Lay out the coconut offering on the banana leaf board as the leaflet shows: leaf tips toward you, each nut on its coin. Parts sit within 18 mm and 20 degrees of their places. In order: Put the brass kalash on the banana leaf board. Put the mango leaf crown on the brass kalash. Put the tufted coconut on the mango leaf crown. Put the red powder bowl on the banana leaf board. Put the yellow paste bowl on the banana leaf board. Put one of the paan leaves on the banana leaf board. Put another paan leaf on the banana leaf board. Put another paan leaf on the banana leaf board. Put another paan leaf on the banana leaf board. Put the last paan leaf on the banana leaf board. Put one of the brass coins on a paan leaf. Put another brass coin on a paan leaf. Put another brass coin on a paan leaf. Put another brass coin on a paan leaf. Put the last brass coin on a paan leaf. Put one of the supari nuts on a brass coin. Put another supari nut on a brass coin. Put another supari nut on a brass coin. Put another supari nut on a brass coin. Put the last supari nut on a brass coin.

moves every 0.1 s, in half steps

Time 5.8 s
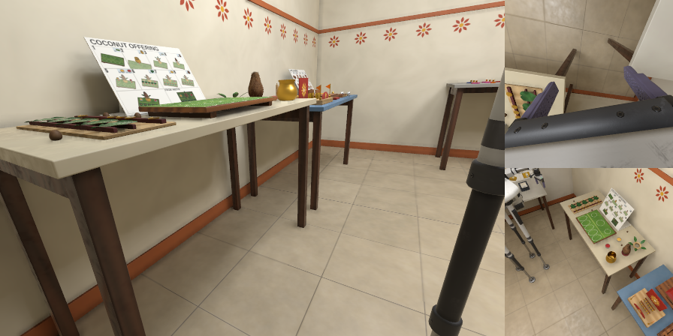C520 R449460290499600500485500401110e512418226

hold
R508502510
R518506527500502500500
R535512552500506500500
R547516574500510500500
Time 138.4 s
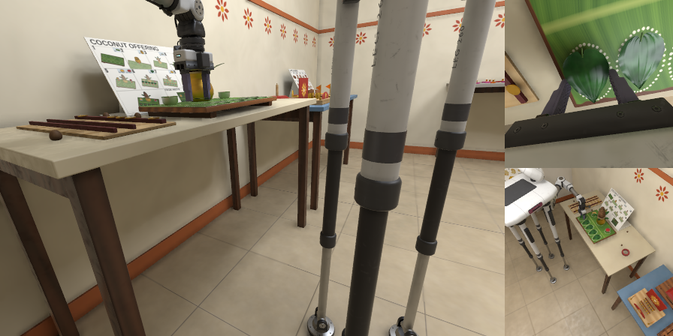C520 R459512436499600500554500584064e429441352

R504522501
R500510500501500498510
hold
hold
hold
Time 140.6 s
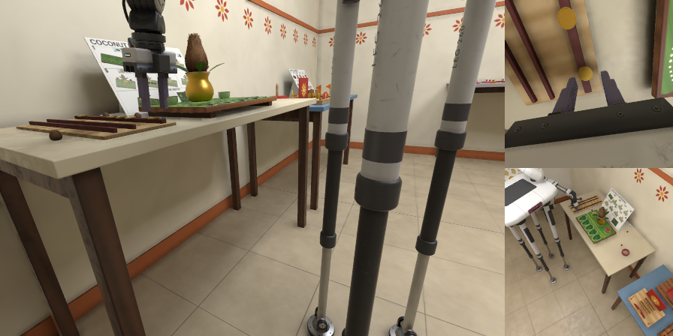C520 R438514401489599507552500585040e453440308

hold
hold
hold
R493508500
R487516501
R489520502
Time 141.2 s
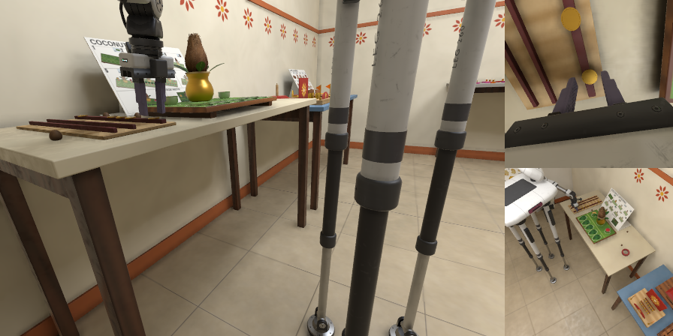C520 R436517400488599507552500585040e453441308

R494516501
R497510501
hold
R500502500
R500500500500500500482
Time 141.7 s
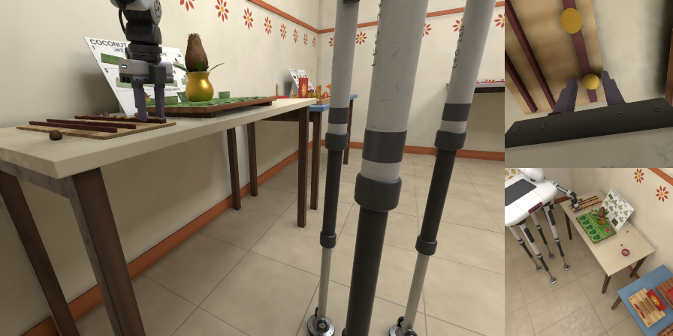C520 R436519400488599507552500585040e452442308

hold
R500500500
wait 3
R500502500500500500494
hold
hold
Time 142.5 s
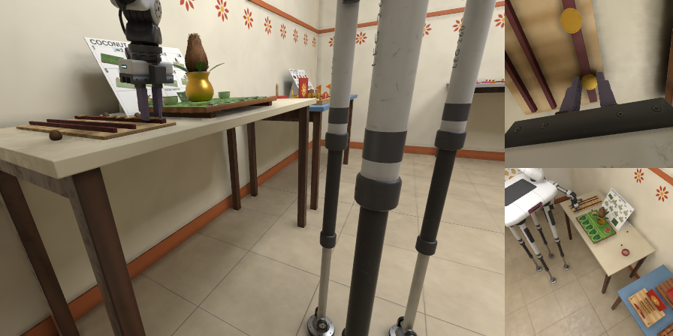C520 R436519400488599507552500585026e452442308

R503482507
R509462516
R526452544
R543456572
R555468590
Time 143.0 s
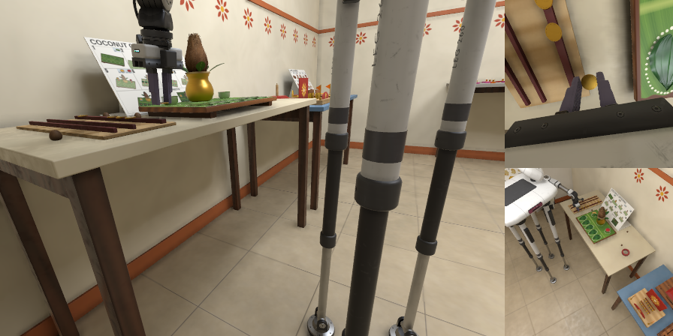C520 R440511409488599507552500585026e447438315

R559480595
R560490598
R556496595e443506621
R548508583e457514611
R538518566e470518588
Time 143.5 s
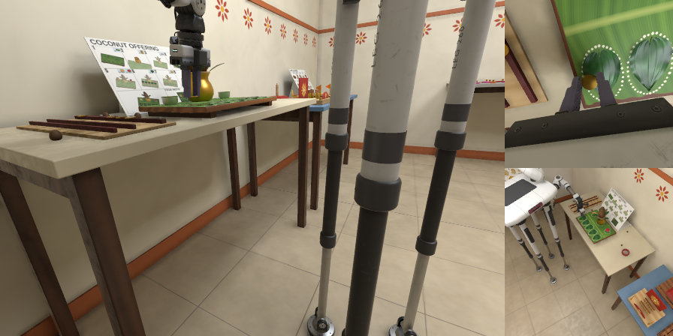C520 R455509432488599507552500585026e431438344

R518526541
R505528518
R498520503
R500508500500502500510
R500502500500502500509
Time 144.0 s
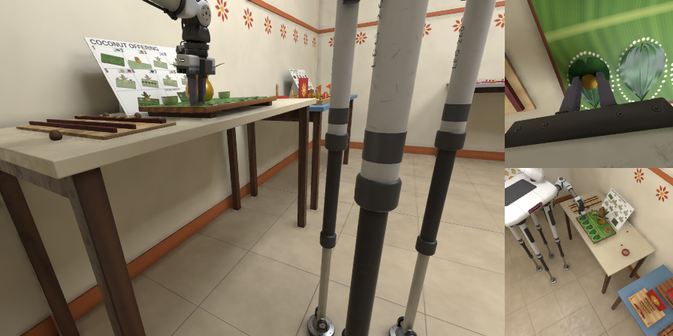C520 R457514438488599507553500585026e429442351

hold
hold
hold
hold
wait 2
R496484495
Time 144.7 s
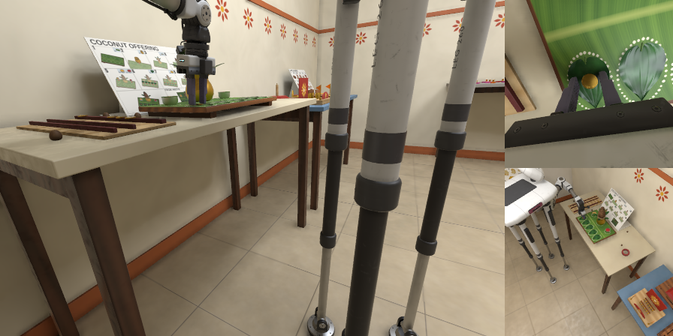C520 R457514438488599507553500585035e429442351

R486468486502500501500
R462468467502498504500
R436482448502498504500
R420496439504500505500
R414506438504500505505
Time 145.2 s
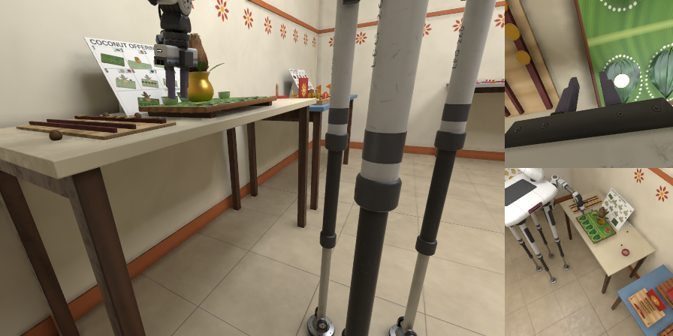C520 R443509427485598510553500585035e434438335

R414514438503500507500
R414518438503500507500
R418520443503498507500
R426520448
R442518461502500504500
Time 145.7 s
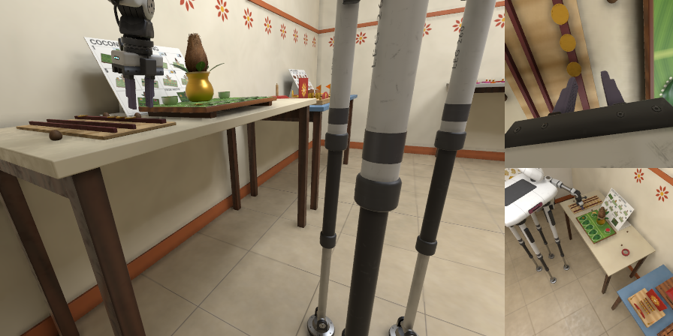C520 R423513412481597512552500586040e444440318

R460516473
R478512486
hold
hold
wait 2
R494506506
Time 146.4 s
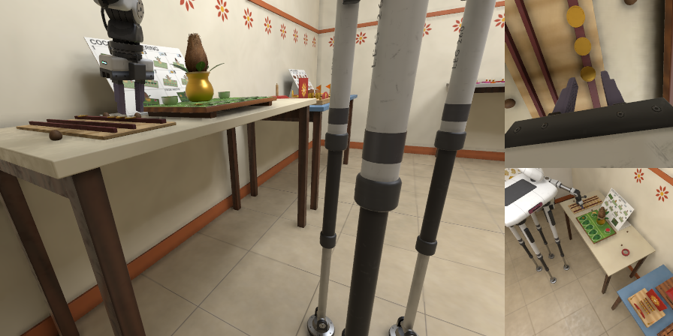C520 R419515410480597513552500585040e446442315

R489514509
R487518508
R492516504
R496510502
R499506502
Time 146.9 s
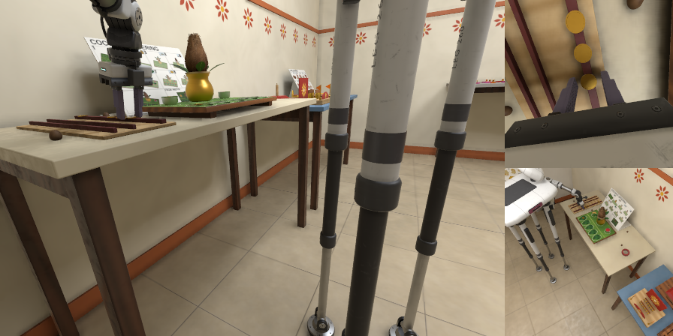C520 R417519411480597512552500585040e445444317

hold
hold
R500500500500500500482
hold
hold
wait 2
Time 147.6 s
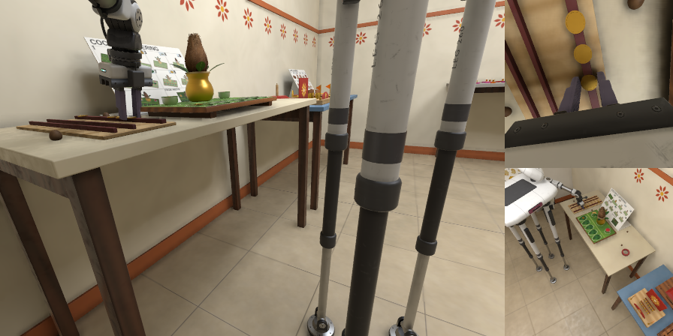C520 R417519411480597512552500585026e445444317

hold
hold
hold
R508482506500500500494
R519464515
R542456535
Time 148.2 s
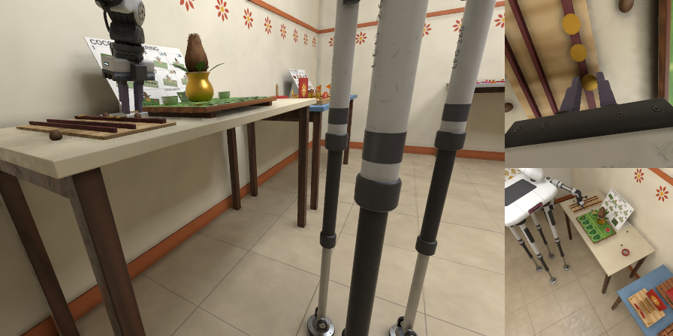C520 R419514413479597512552500585026e444442317

R565462553
R583472567
R586480572
R588486573
R590490574
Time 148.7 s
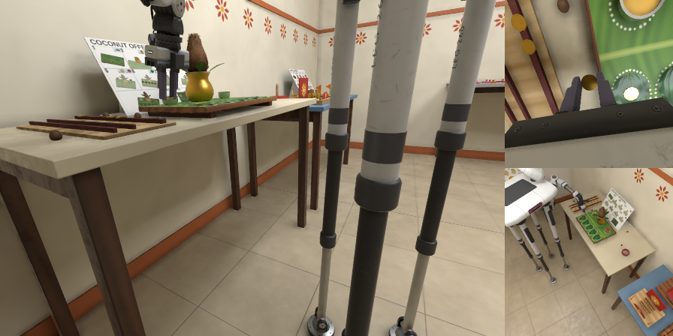C520 R440508431480597512552500585026e435439333

R590492574
R590494574
R588498573
R585504571
R573512563
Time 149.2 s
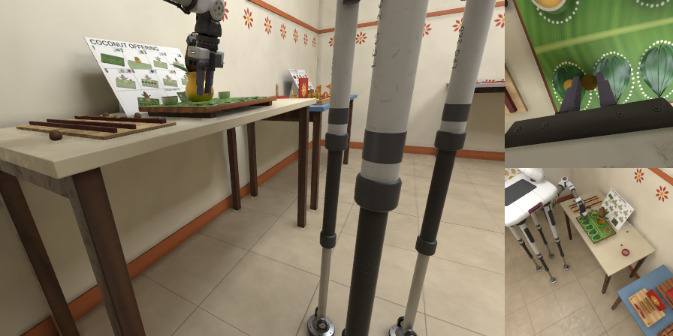C520 R461508448480597512552500585026e427439363

R557518552e497520592
R531524533
R509526516
R499518504502502501500
R499508502502502501510
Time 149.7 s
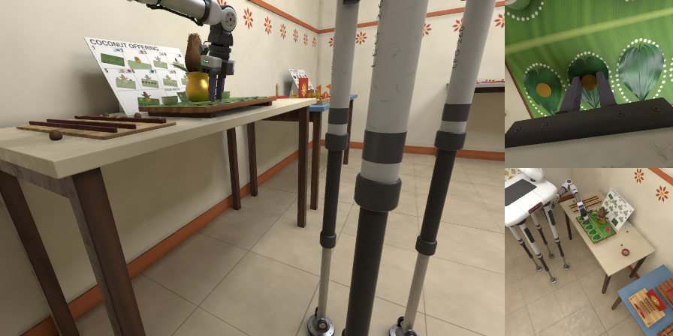C520 R468513456479597513553500585026e427443376

R500502500
hold
hold
hold
hold
R489490491
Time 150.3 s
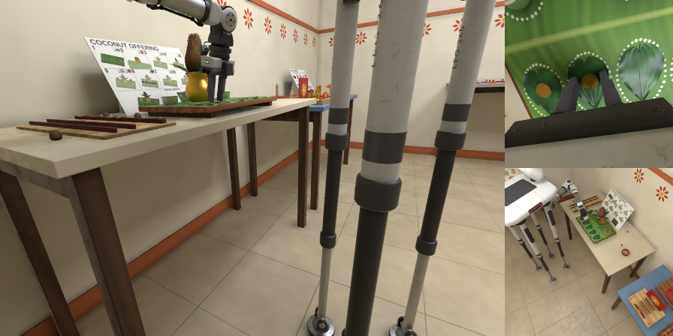C520 R468513455479597513553500585036e427443376

R477480480
R452476461
R432482447
R416488439
R411492438500498500504
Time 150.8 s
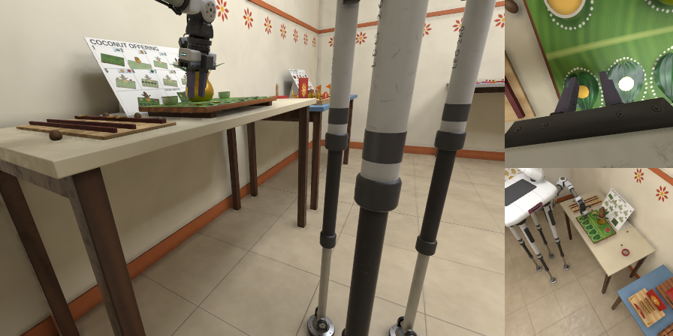C520 R453509444479597513553500585036e428439357

R410494437
R410496437
R410498437
R411500438
R410502440
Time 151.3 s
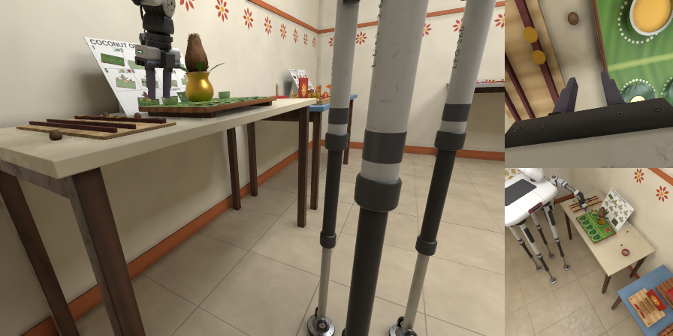C520 R432508429479597513552500585040e436439332

R410508440498500499500
R416516446
R425524454
R443530469
R462532484
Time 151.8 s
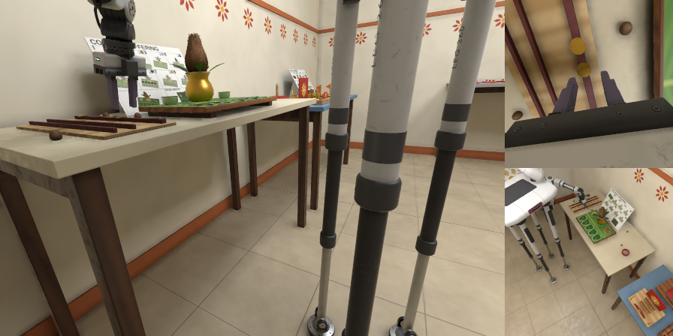C520 R411513416480597512552500585040e441441322

R483522496
R496508499
hold
hold
R492506504
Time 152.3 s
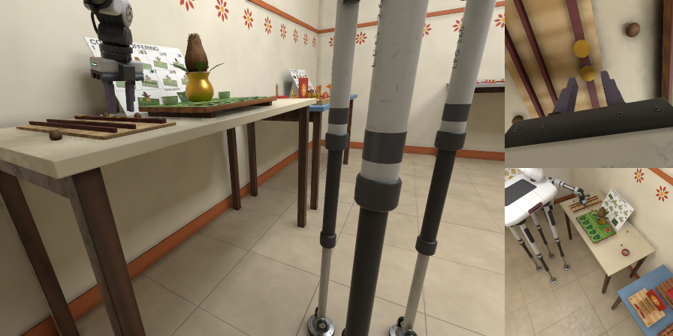C520 R410515416479597512552500585040e441443322

R486514507
R486518507
R492516504
R497510501
R498506499
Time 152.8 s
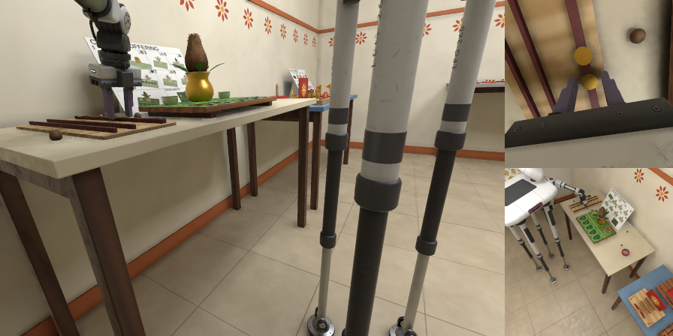C520 R407519417479597512552500585040e440445324

hold
hold
R502500501500500500482
hold
R500500500
hold
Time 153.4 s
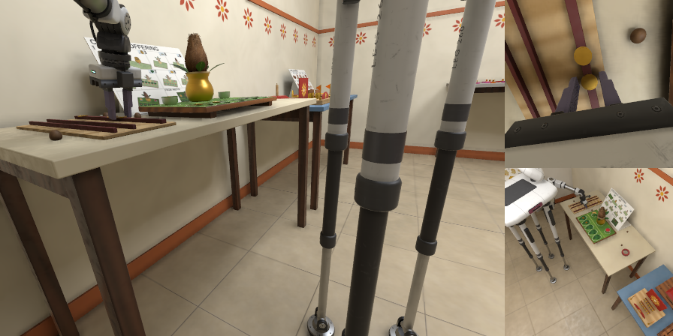C520 R407519417479597512552500585027e440445324

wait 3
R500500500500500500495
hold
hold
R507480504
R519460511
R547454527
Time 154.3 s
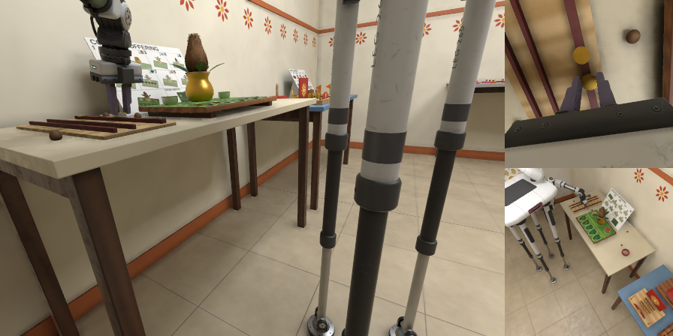C520 R409515418479597512552500585025e440443324

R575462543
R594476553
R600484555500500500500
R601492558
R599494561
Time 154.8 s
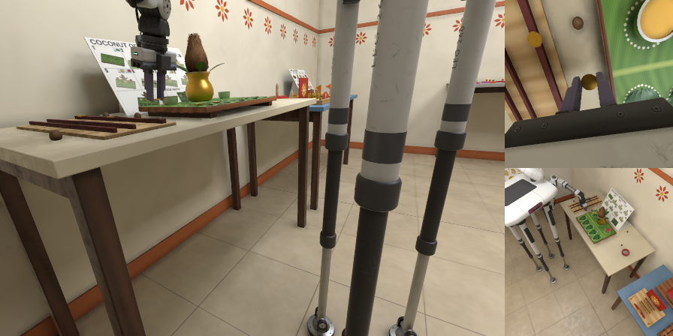C520 R431509431479597512552500585025e435439334

R596494564
R595494566
R593494569
R591494573
R589494579e487508628
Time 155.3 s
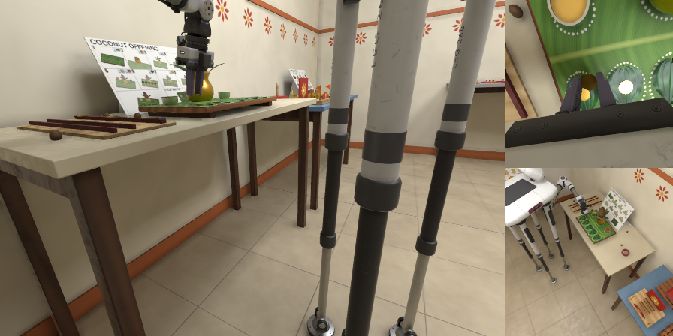C520 R453508446479597512552500585025e428438361

R586496579e495510629
R584500580e505508629
R579504579e515508625
R566512571500502500500
R550522558
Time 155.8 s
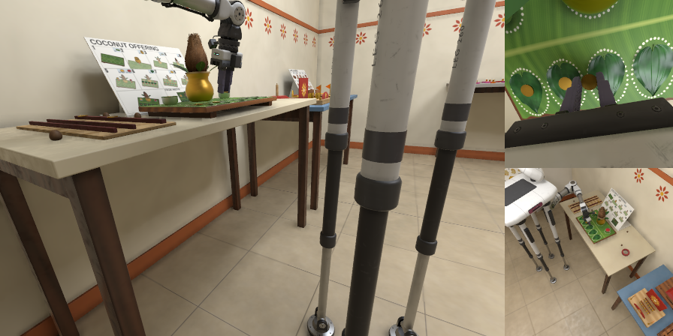C520 R476508468479597512552501585025e429440393

R527528535
R508528517
R499520504
R497510501500500500510
hold
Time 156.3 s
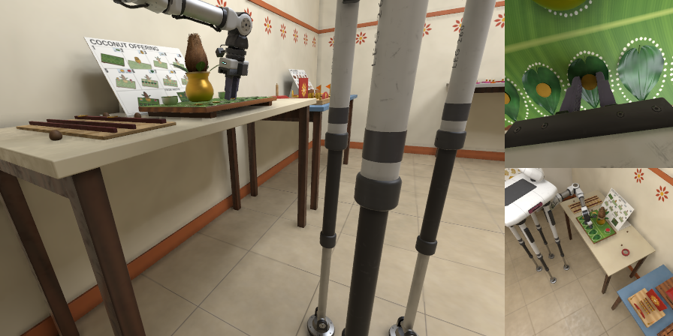C520 R479513473479597512553500585025e431444400

hold
R500500500
hold
hold
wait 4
R501500498
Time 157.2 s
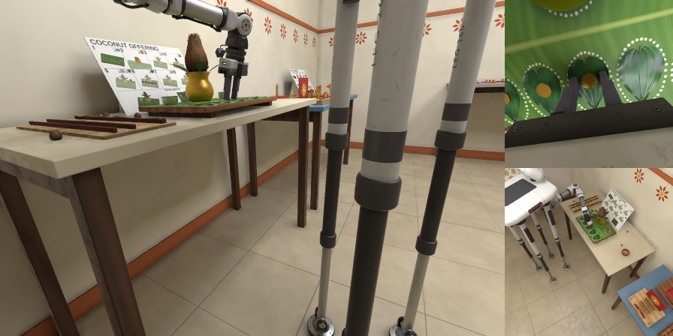C520 R479514473479597512553501585035e431444400

hold
hold
hold
R497482491
R491466477
R469462453501500498500
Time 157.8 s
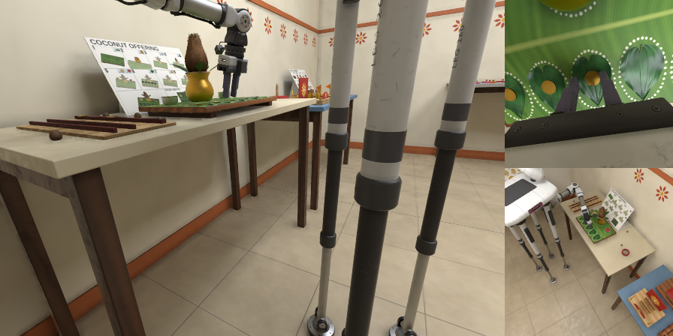C520 R479511472479597512553501585035e430442397

R447474431499500497500
R429486419498500496500
R424496416498500496505
R420502418
R418506421497500498500
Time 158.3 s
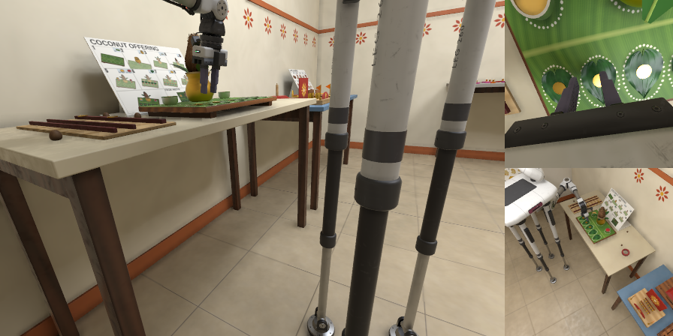C520 R462507451482598512553499585039e427439367

R415506426497500498500
R410506433498498496500
R407506438498498496500
R401506443
R398506451497500498500
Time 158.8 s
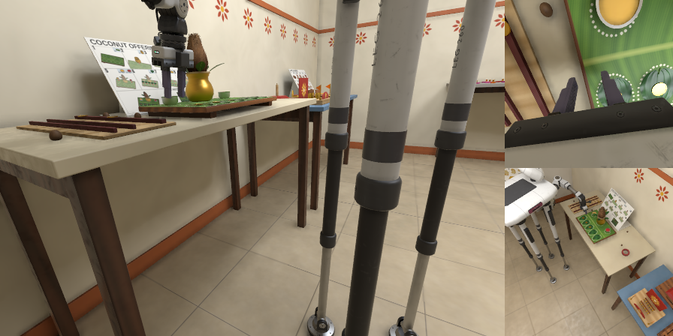C520 R438508434485598510552500585040e432440340

R396506457497500498500
R396508462498500496500
R395510463
R399514468499500497500
R408520472498500499500e502518494
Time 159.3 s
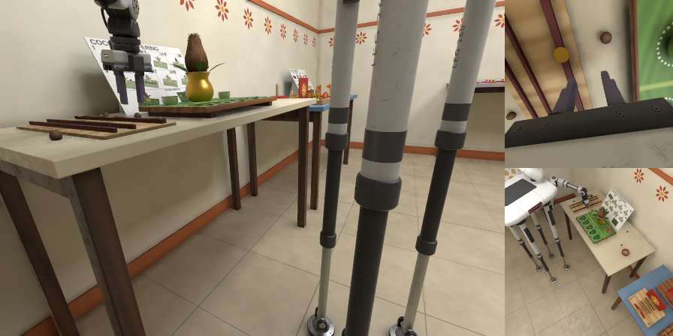C520 R412511424487599508552499585040e436442331

R430526479498500499500e498520503
R453528488498500499500e497518505
R479518496e498510503
R493506500e499504502
Re500500500
